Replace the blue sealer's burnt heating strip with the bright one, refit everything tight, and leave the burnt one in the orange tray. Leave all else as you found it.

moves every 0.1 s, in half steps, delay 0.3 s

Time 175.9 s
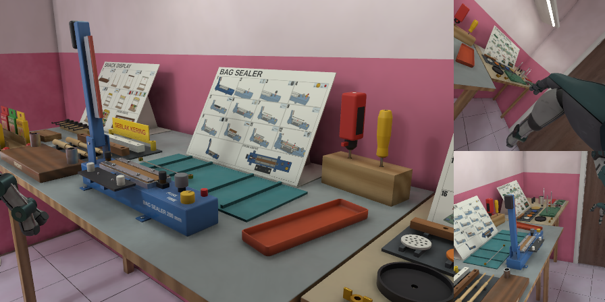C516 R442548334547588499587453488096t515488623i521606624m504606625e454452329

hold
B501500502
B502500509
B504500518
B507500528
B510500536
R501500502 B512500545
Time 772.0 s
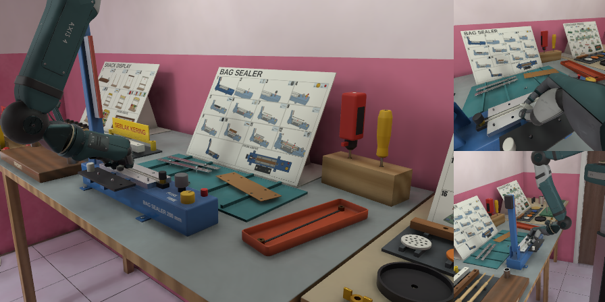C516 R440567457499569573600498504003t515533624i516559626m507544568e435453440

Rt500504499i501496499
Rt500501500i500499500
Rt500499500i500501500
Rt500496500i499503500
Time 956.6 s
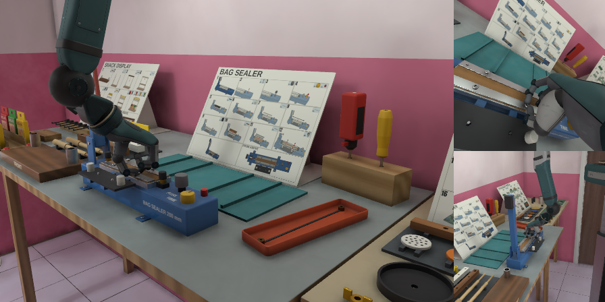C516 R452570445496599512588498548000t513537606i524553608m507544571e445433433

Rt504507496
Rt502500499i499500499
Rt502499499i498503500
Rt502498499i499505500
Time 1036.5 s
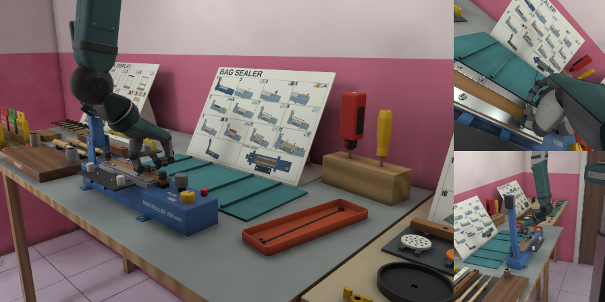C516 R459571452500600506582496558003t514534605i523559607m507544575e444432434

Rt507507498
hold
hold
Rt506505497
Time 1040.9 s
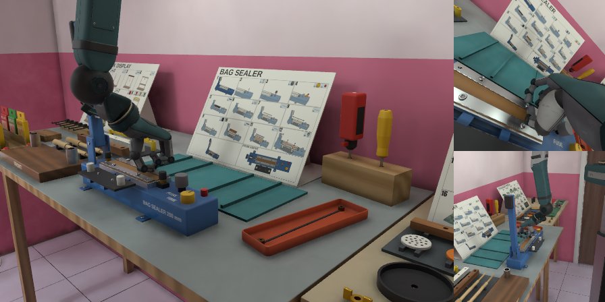C516 R459571452500600507582496558000t511538606i525554608m507544575e444431434

Rt506506496
Ri498494496
Rt506507496
hold
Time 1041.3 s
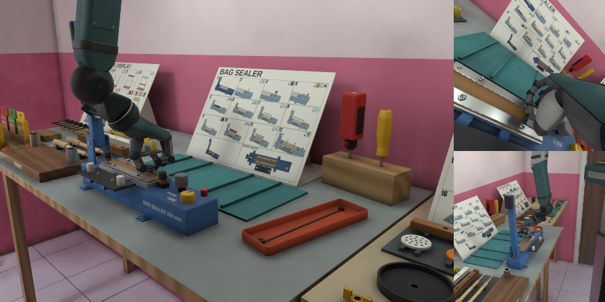C516 R459570452500600507582496558000t514537606i522555608m507544575e444431434

Rt502499500i499500500
Rt502498499i500503499
Rt501497499i499505499
Rt499497500i501504500
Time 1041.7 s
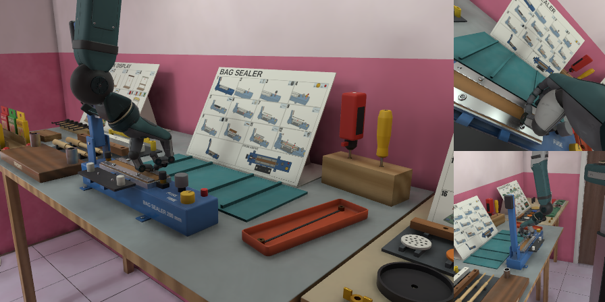C516 R459571452500600507582496558000t518537606i519555608m507544575e444431434

Rt495499500i504502500
Rt492501500i508499500
Rt491502500i508497500
Rt494502500i504496500
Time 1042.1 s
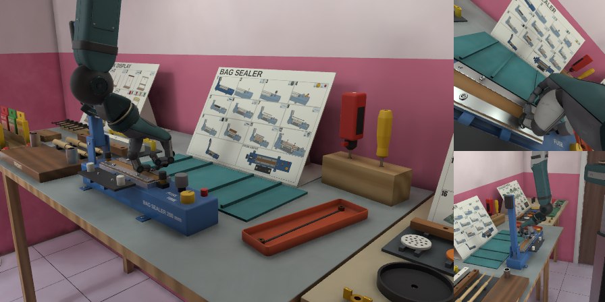C516 R459571452500600506582496558002t519534605i518559607m507544575e444432434

Rt499505499i499494499
Rt505508499i496492498
Rt506509498i495492497
Rt506505499
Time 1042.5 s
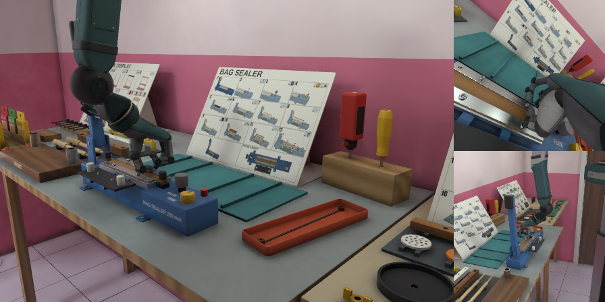C516 R459571452500600506582496558000t510535605i527557607m507544575e444432434

Ri497494497
Ri498494496
Rt507505497i498494496
Ri497494496
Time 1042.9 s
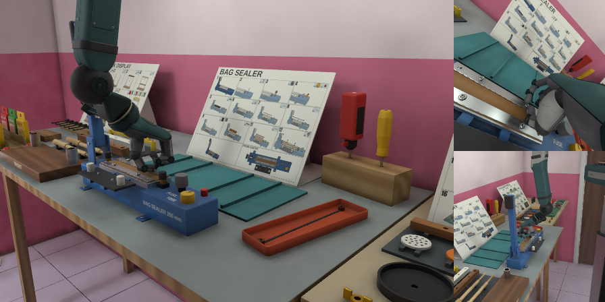C516 R459570452500600507582496558000t511539606i524554608m507544575e444431434

Rt507506496i497494496
Rt507506496
hold
Rt505507496
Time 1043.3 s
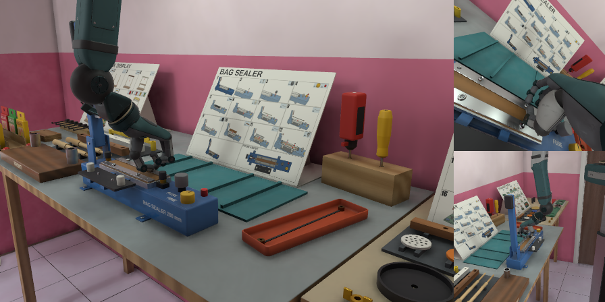C516 R459570452500600507582496557000t513537606i522555608m507544575e444431434

Rt502499499i499502499
Rt502497499i499505499
Rt500497499
Rt497498500i503503500
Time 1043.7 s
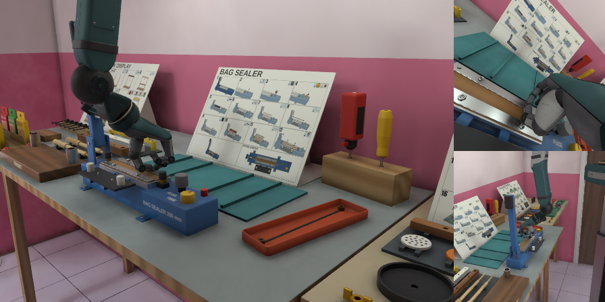C516 R459570452500600507582496557000t517536606i519555608m507544575e444431434

Rt493500500i506500500
Rt491501500i508497500
Rt493502500i506496500
Rt498504500i502495500
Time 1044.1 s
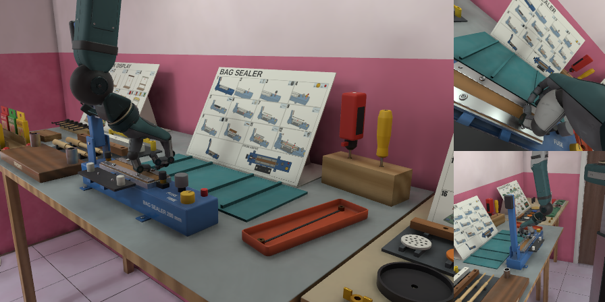C516 R459571452500600506582496558003t518534605i519559607m507544575e444432434

Rt503507499i497493498
Rt505509498i495492497
Rt506506499
Rt505505498
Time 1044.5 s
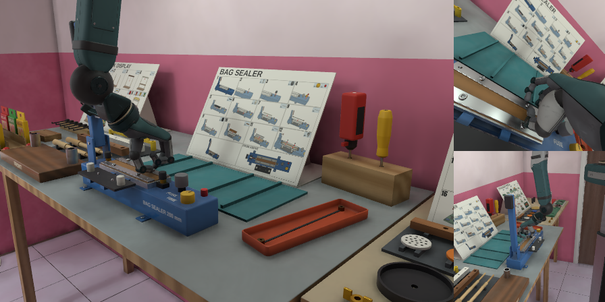C516 R459571452500600506582496558000t510537605i527555607m507544575e444432434

hold
hold
Rt505505497
Ri497494497
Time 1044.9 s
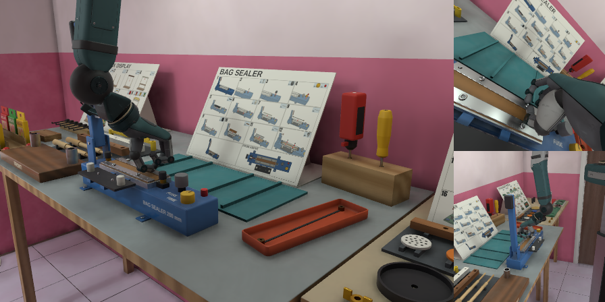C516 R459571452500600507582496558000t512538606i525554608m507544575e444431434

Ri496494496
hold
Rt505506496i498494496
Rt502506496i500494496
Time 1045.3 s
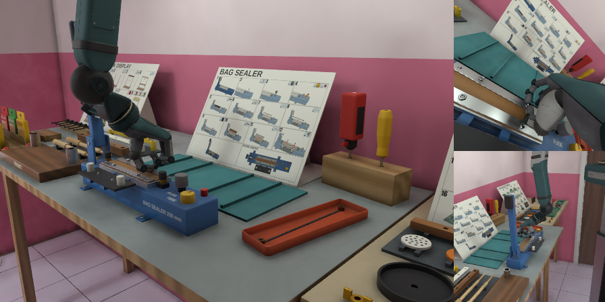C516 R459571452500600507582496558000t513538606i524554608m507544575e444431434

Rt500502498i501499498
Rt498498499i502503499
Rt498497499i502504499
Rt499497500i500504500
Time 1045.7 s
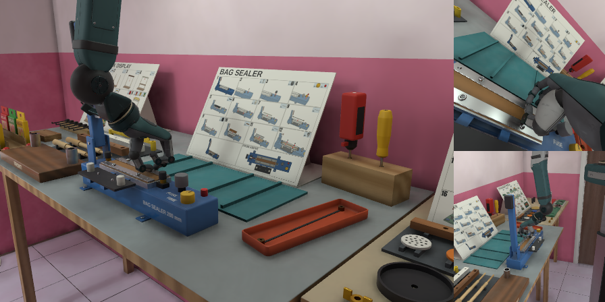C516 R459571452500600507582496558000t516537606i521555608m507544575e444431434

Rt502498500i498503500
Rt504499500i497502500
Ri497501500
Rt499500500i500500501
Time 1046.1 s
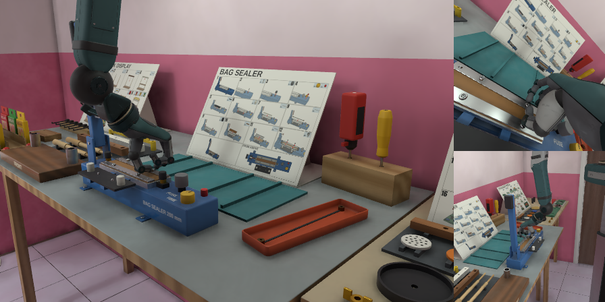C516 R459571452500600506582496558002t514534605i522559607m507544575e444432434

Rt500499501i499501501m500499500
Ri498501500
Rt501504501i498495500
hold
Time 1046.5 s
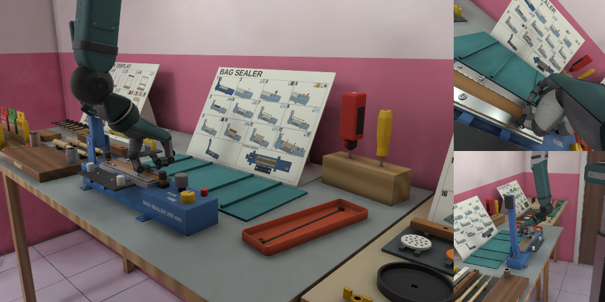C516 R459571452500600506582496558003t517534605i520560608m507544575e444432434

hold
Rt501500500i501495500
Rt500499499i500498499m499500499
Rt501501498i501497498m499500498
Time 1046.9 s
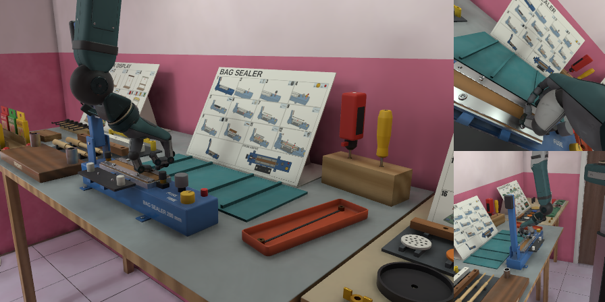C516 R459571452500600506582496558000t517536606i518557608m507543575e444432434

Rm500500497
Rt501503499i501497499m500500497
Ri500496499m500500497
Rt500504499i500496498m500500497
Ri500495497m500500497
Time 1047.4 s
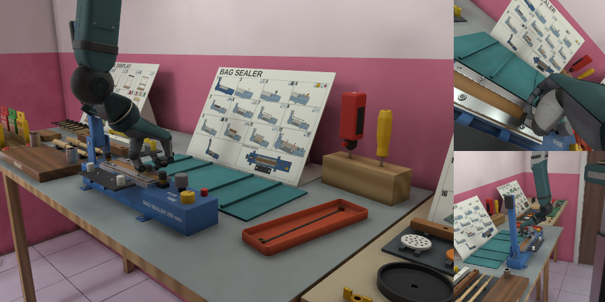C516 R459571452500600507582496558000t518536605i519555608m506544572e444432434

Rt500505498i501495497m500500497
Ri501494497m500500497
Rt500506497
Rt501507497i502493496m500501498
hold
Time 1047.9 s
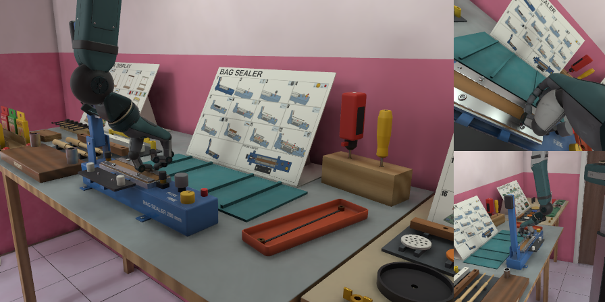C516 R459571452500600507582496558000t518536606i519555608m506544567e444431434

Rt501508496i502492495m500501498
hold
Rm500500498
hold
hold
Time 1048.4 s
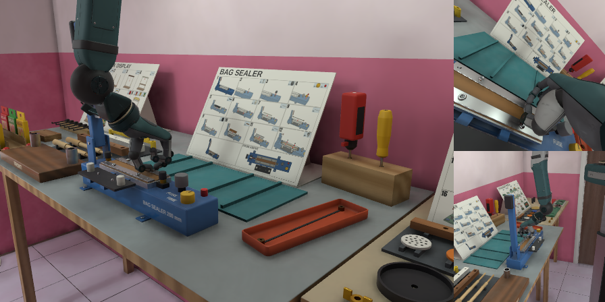C516 R459571452500600507582496557000t518537606i520555608m506545565e444431434

Rt501504498i500496498m500500502
Rt500498500i501504500m500500503
Rt499497500m500500504
Rt497497500i503504500
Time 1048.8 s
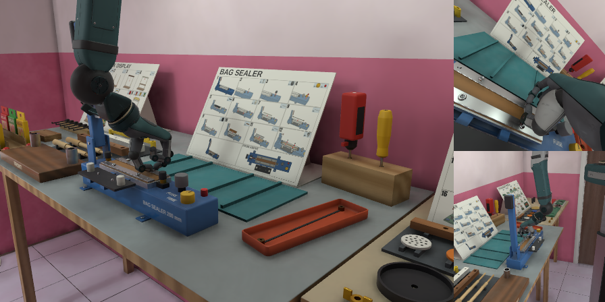C516 R459571452500600507582496557000t517537606i521555608m506545564e444431434

Rt494499500i505501500m500500502
Rt493501500i506498500m500500502
Rt495502500i504497500
Rt500505499i500494499m500500502
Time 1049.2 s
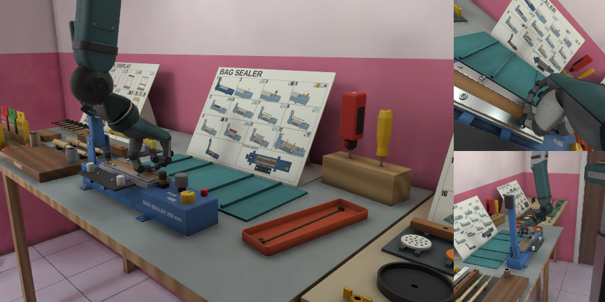C516 R459571452500600506582496558002t516535606i522559608m506545567e444432434

Rt505509498i495491497
Rt508511496i494489495
Rt508508497
Rm500500501
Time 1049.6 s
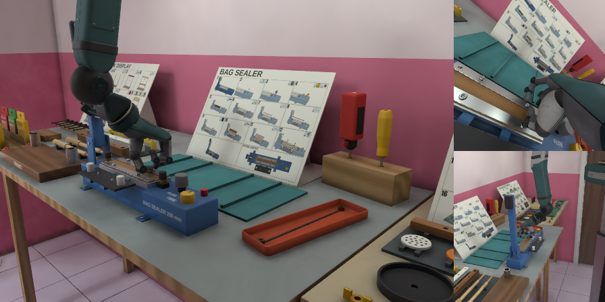C516 R459571452500600506582496558000t510536606i527556608m506545569e444432434

hold
Rt507509495
Rt507509494
hold
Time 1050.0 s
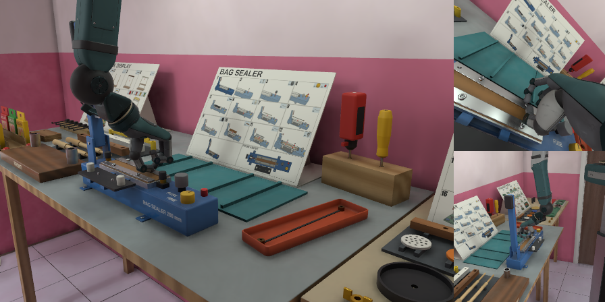C516 R459571452500600507582496558000t514538607i526553608m506545570e444431434

Rt506510494
hold
Rt506510494
Rt504499500i493503500
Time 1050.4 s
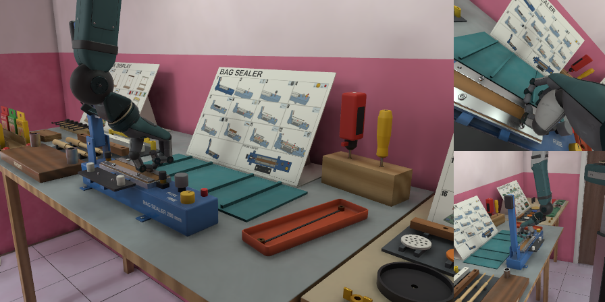C516 R459570452500600507582496557000t517537606i526553608m506545571e444431434

Rt504497499i492506500
Rt503496499i493506499
Rt499497500i499504500
Rt494499500i505501500
Rt490501500i508499500
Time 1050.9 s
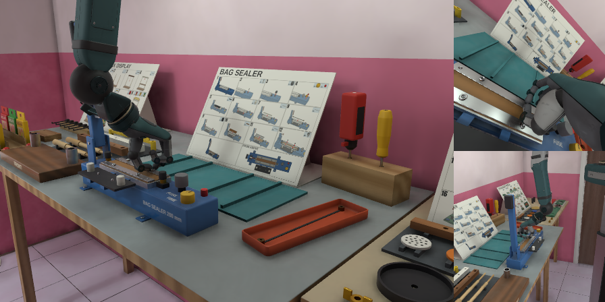C516 R459571452500600507582496558000t520536606i521556608m506545571e444431434

Rt490502500i508497500
Rt495504500i503495499
Rt502507499i498492498
Rt507511497i494489496
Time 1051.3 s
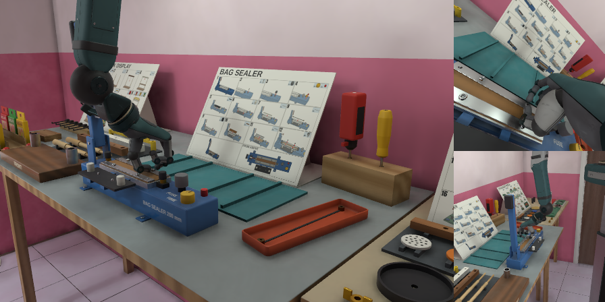C516 R459571452500600506582496558002t516534606i523559608m506545571e444432434

Rt508508497i494491496
hold
Ri497492495
Rt505509495i500492496
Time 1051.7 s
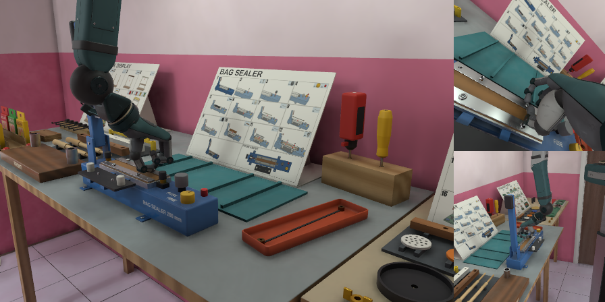C516 R459571452500600507582496558000t512538606i526553607m506545571e444432434

Rt505510494i501492495
Rt505510494i498491494
hold
Rt505511494
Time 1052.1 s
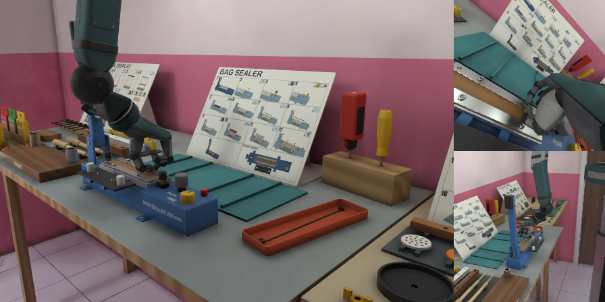C516 R459570452500600507582496557000t516537607i522555609m506545571e444431434

hold
Rt502500499i500501500
Rt503498499i500503500
Rt503497499i499505500
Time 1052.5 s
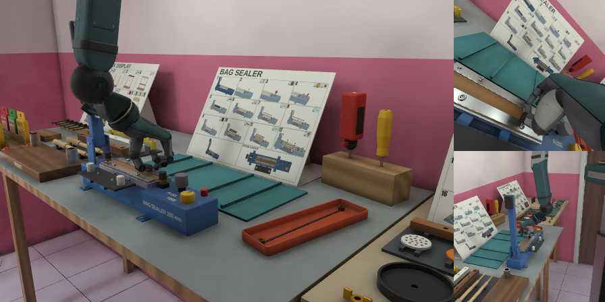C516 R459570452500600507582496557000t518537607i519555609m506545571e444431434

Rt500497499i500504500
Rt495498500i503502500
Rt491500500i507499500
Rt490501501i509498500
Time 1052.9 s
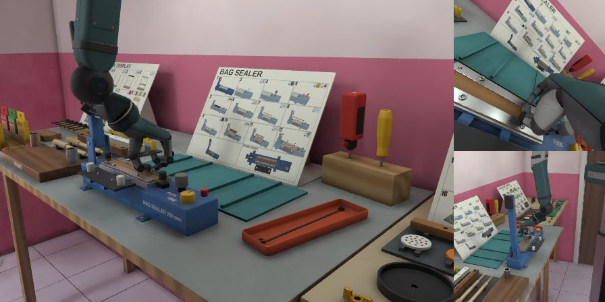C516 R459571452500600506582496558001t521535606i519557608m506545571e444432434

Rt494503500i506496499
Rt499506499i500494498
Rt505510497i495490496
Rt507511496i494489495
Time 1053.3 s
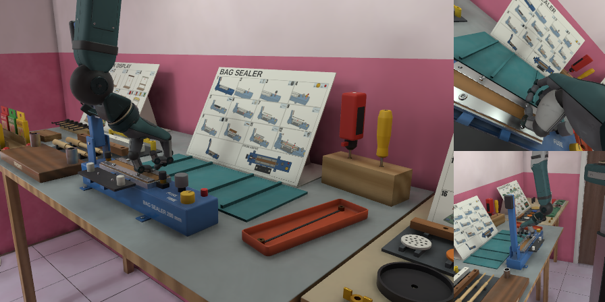C516 R459571452500600506582496558002t513534606i525559608m506545571e444432434

Rt508508497i496492496
hold
Rt507508495
Rt507509494
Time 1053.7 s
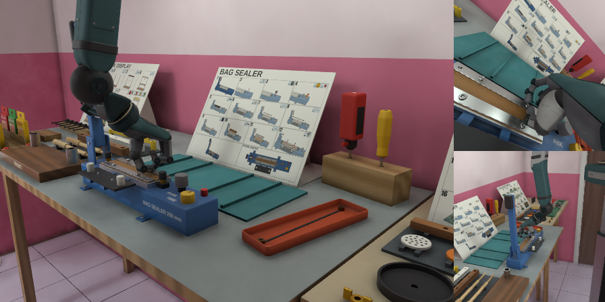C516 R459570452500600507582496558000t512538607i525553608m506545571e444431434

Ri496492494
Rt506510494
Ri495492495
Rt506510494
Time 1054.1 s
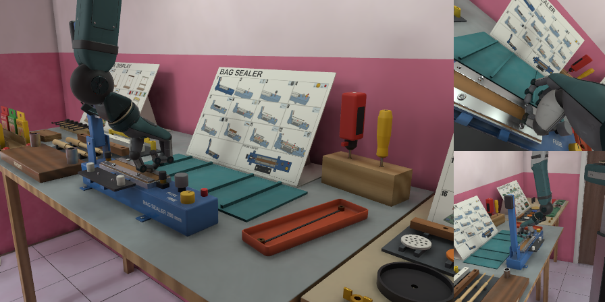C516 R459570452500600507582496557000t515537607i525553608m506545571e444431434

hold
Rt502498499i499501499
Rt502497499i500505500
Rt501497499
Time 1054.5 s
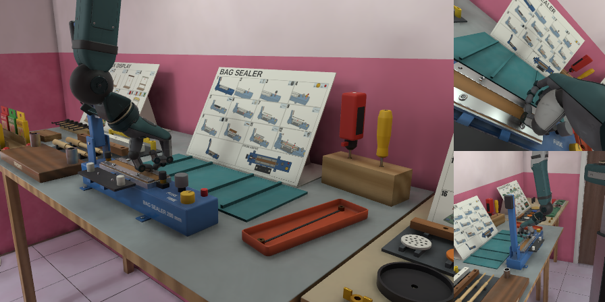C516 R459570452500600507582496558000t519537607i520555609m506545571e443431434

Rt497498500i502504500
Rt493500500i506501500
Rt489501500i508498499
Rt492502500i507496500
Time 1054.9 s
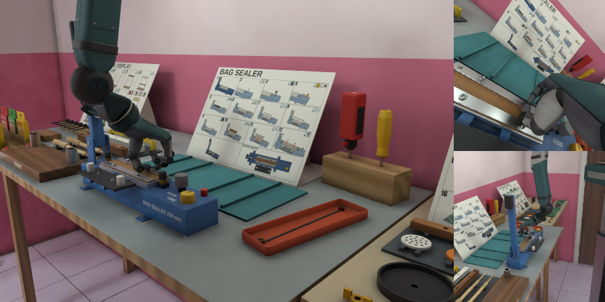C516 R459571452500600506582496558002t521535606i519559608m506545571e444432434

Rt497504500i502494499
Rt504508498i497491497
Rt507511496i494489495
Rt507508497
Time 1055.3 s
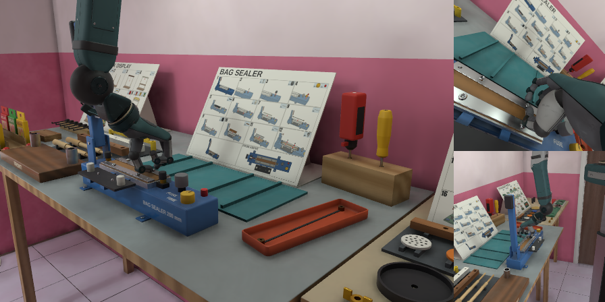C516 R459571452500600506582496558001t511535606i526558608m506545571e444432434

hold
Rt507508496
Rt506509495
Rt506509494i495492494
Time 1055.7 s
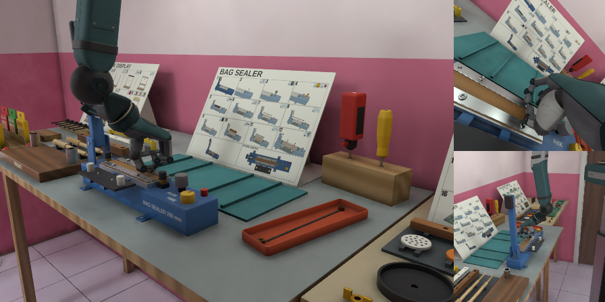C516 R459571452500600507582496558000t513538606i526553608m506545571e444431434

Rt506510494
Ri495492495
Rt506510494
hold
Rt504499499i493503500
Rt503497499i492506500
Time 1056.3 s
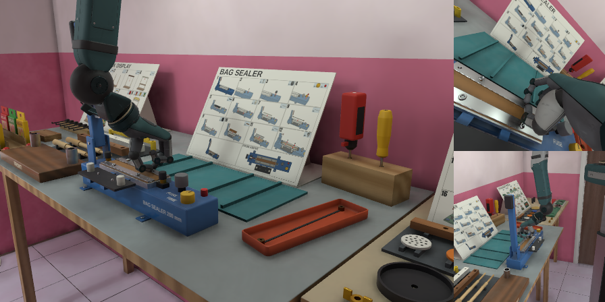C516 R459570452500600507582496558000t517537607i526553608m506545571e444431434

Ri493506500
Rt499497500i498504500
Rt494499500i504502500
Rt491500500i508499499
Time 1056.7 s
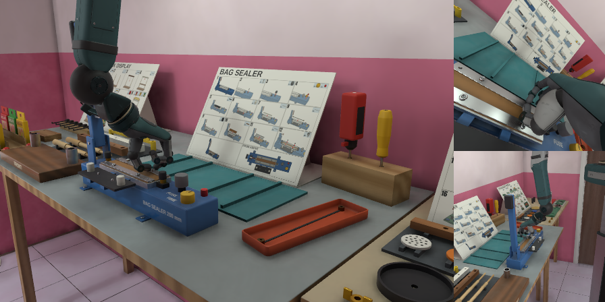C516 R459571452500600506582496558000t521536606i520557608m506545571e444431434

Rt490501500i509497500
Rt495503500i505495499
Rt501507499i499492498
Rt506511497i494489496
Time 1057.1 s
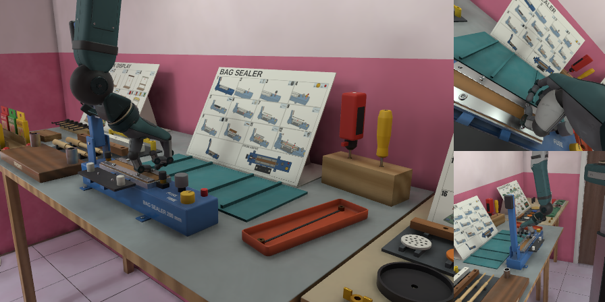C516 R459571452500600506582496558002t514535606i524559608m506545571e444432434

Rt507511496i494490495
Rt507508497i495492496
Rt507508496
Rt507508495
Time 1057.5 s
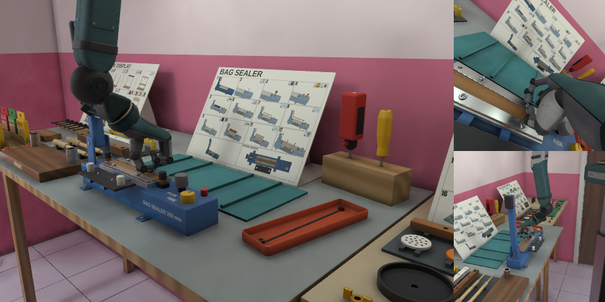C516 R459571452500600507582496558000t512538606i526553608m506545571e444432434

Rt506509494
Rt506510494i498491494
hold
hold
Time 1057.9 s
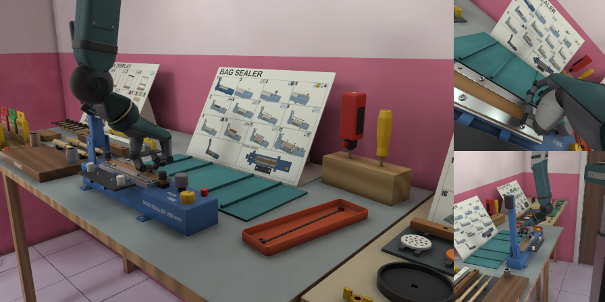C516 R459570452500600507582496558000t516537607i523554609m506545571e444431434

Rt505511494
hold
Rt503506496i497495496
Rt504500498i496501498
Rt504497499i496505499
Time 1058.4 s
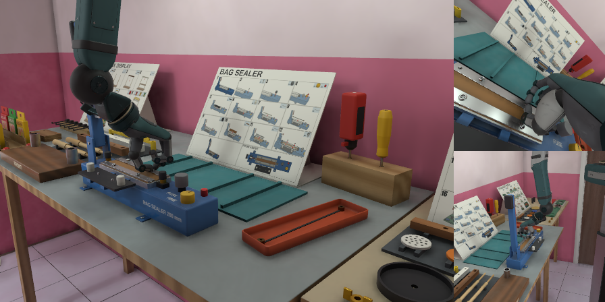C516 R459570452500600507582496558000t517537607i523555609m506545571e444431434

hold
Rt499497500i500504501
Rt497498500i502502500
Rt496499500i503501500
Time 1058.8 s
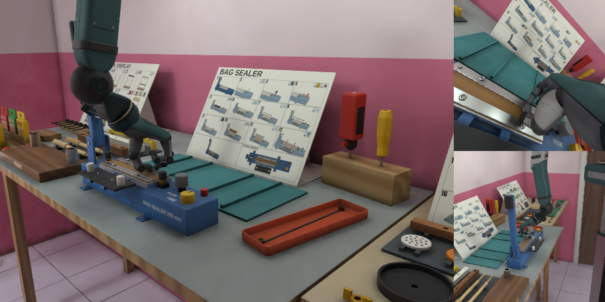C516 R459571452500600506582496558000t520536606i519556608m506545571e444432434

Rt501500500i499500500
Rt500500501i498500500m500499502
Rt500499501i498501500m500499503
Rt498499501i499501500
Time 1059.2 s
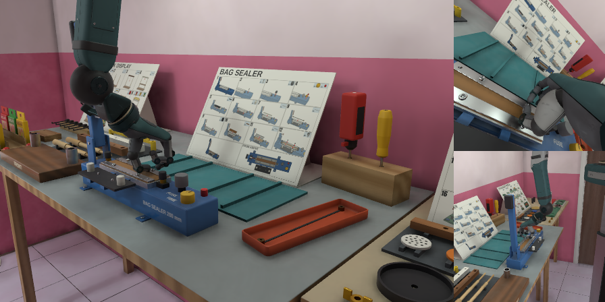C516 R459571452500600506582496558004t519534606i520560608m506545571e444432434

Rt498505500i500495500
Rt499505500m500500501
hold
Rt501498500i501494500
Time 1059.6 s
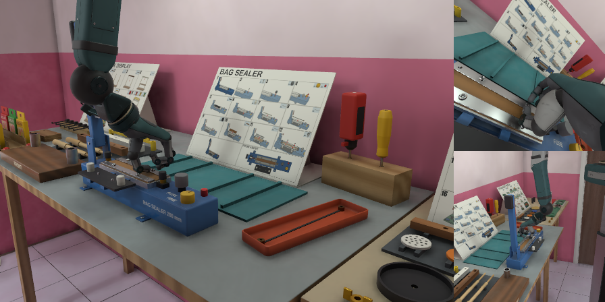C516 R459571452500600506582496558004t518533607i518561608m506543574e444432434

Rt500498499i500498499
Rt501501498i501496498m500500498
Rt500502498m500500497
Rt500503499i501496498m500500497
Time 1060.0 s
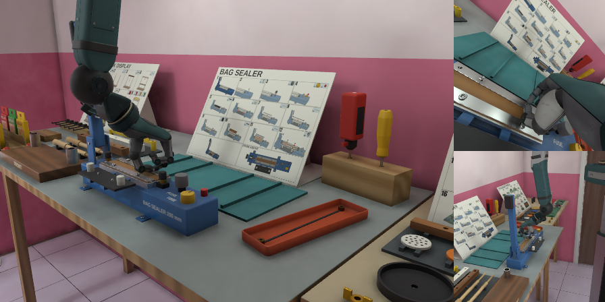C516 R459571452500600507582496558000t518536607i519555609m506543574e444432434

Rt500504499m500500497
Ri501495498m500500497
Rt501504498i501494497m500500497
Rt501505498m500500497
